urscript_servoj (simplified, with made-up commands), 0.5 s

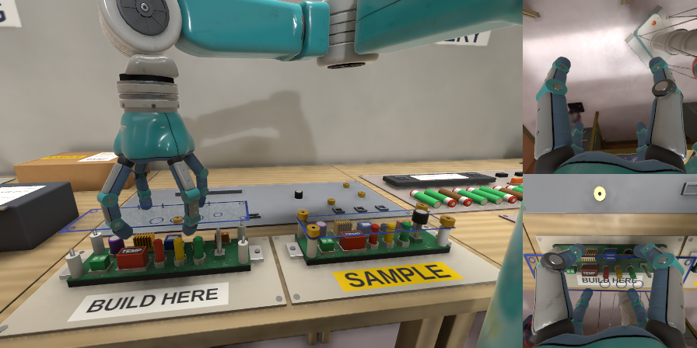R joints 83 53 -75 114 90 -84 -109, 409 -164 927, 1 0 -100, -99 -12 -1, 87, tips 0 -52 124, 51 0 123, 0 49 123, -48 0 123. L joints 87 103 -51 119 -59 108 -46, 311 399 1148, 0 0 -100, 0 -100 0, 126, tips 0 73 123, 73 0 123, 0 -73 123, -73 0 123. Torso joints 420. Base. Head -46 17. Camera 142 -67 1058, 67 -69 -29, -72 -70 0
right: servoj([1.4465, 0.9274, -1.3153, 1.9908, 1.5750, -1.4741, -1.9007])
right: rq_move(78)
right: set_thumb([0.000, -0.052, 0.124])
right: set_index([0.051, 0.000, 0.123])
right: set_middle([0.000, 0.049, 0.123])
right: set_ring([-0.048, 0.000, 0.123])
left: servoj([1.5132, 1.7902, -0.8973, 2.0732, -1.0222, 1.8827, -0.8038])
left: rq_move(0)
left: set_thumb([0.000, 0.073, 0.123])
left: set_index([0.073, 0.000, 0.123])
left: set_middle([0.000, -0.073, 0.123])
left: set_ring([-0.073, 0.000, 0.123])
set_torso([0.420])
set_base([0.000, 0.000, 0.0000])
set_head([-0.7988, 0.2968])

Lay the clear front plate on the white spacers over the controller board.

right: servoj([1.4360, 0.9167, -1.3231, 1.9998, 1.5588, -1.4661, -1.8850])
right: rq_move(109)
right: set_thumb([0.000, -0.048, 0.124])
right: set_index([0.040, 0.000, 0.123])
right: set_middle([0.002, 0.040, 0.123])
right: set_ring([-0.039, 0.000, 0.123])
set_base([0.000, 0.000, 0.0002])
